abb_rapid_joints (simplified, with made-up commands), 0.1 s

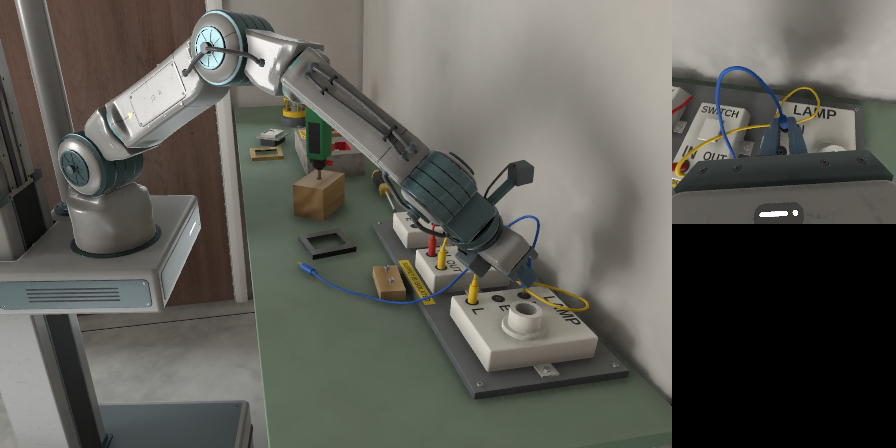R joints 28 51 -11 67 62 53 -93, 737 -294 84, 64 30 -71, 40 -91 -2, 10. Torso joints 465. Base. Camera 463 -960 482, 2 90 -43, 100 -2 -1
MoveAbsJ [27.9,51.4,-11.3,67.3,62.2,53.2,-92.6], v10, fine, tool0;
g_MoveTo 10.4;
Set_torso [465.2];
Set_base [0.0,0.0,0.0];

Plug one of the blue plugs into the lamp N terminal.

MoveAbsJ [28.0,51.8,-11.0,67.5,62.5,52.8,-93.2], v60, fine, tool0;
g_MoveTo 0.0;
